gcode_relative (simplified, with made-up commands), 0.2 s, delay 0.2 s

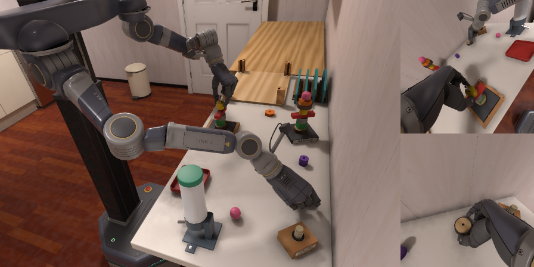R 776 -163 23, 31 41 -86, 80 -60 0, 35, tips 15 12 124, 15 81 125, 6 44 74, -10 40 66, -22 39 60. L 453 109 131, -8 -17 -98, -91 42 0, 16, tips 15 -25 125, 15 -65 126, 7 -45 62, -10 -43 56, -22 -42 51. Base. Camera 719 -700 609, -33 74 -59, 93 36 -8

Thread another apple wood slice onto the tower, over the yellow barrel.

T1 G91 G1 X0.6 Y0.6 Z-1.3 A0.0 B0.0 C0.0 S26.0
T1 M100 (thumb) -0.1 2.7 0.0
T1 M100 (index) 0.0 -3.2 0.0
T2 G91 G1 X-0.2 Y-0.4 Z1.0 A0.0 B0.0 C0.0 S23.1
T2 M100 (thumb) -0.1 -2.4 0.0
T2 M100 (middle) 0.0 0.0 3.0
T2 M100 (ring) 0.0 0.3 2.4
T2 M100 (little) 0.3 1.8 5.0
